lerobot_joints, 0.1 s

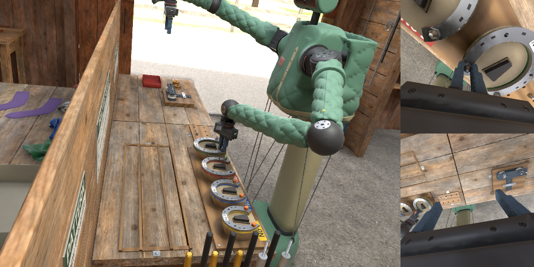R joints 111 51 -95 103 -75 98 -127, 755 -269 1370, 0 0 -100, 0 -100 0, 110. L joints 63 63 -92 134 -118 80 -74, 500 252 933, 0 0 -100, 55 -84 0, 14. Torso joints 826. Base. Camera 977 1530 1664, -24 -86 -44, -97 19 15
{"right_j1.pos": 111.1, "right_j2.pos": 51.0, "right_j3.pos": -95.1, "right_j4.pos": 103.2, "right_j5.pos": -74.8, "right_j6.pos": 97.9, "right_j7.pos": -127.4, "right_grip.pos": 100, "left_j1.pos": 63.0, "left_j2.pos": 63.4, "left_j3.pos": -91.9, "left_j4.pos": 133.6, "left_j5.pos": -117.5, "left_j6.pos": 79.6, "left_j7.pos": -73.7, "left_grip.pos": 13, "t1.pos": 826.2, "forward.pos": 0.0, "left.pos": 0.0, "turn_left.pos": 0.0}

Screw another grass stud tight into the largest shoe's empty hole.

{"right_j1.pos": 111.1, "right_j2.pos": 51.0, "right_j3.pos": -95.1, "right_j4.pos": 103.2, "right_j5.pos": -74.8, "right_j6.pos": 97.8, "right_j7.pos": -127.4, "right_grip.pos": 100, "left_j1.pos": 65.0, "left_j2.pos": 63.4, "left_j3.pos": -94.2, "left_j4.pos": 133.5, "left_j5.pos": -117.1, "left_j6.pos": 78.7, "left_j7.pos": -101.9, "left_grip.pos": 9, "t1.pos": 826.2, "forward.pos": 0.0, "left.pos": 0.0, "turn_left.pos": 0.0}
